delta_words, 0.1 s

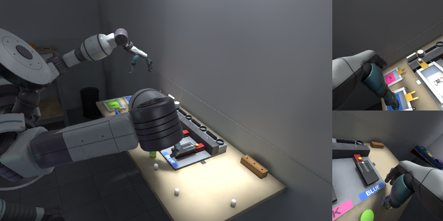R 26 669 876, 3 100 -1, 88 -3 -47, 51, tips 21 23 153, 34 93 155, 9 95 154. L -150 493 1498, 0 100 0, -86 0 -51, 119, tips 22 14 152, 30 -130 154, 6 -130 154. Base. Camera 1616, 2 46 89, 100 -4 0

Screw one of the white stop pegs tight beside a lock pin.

R left 43 down 9 near 28 ccw 8 tipleft 1 close 17t500509500i500492500m500489500 L right 0 tipaway 0
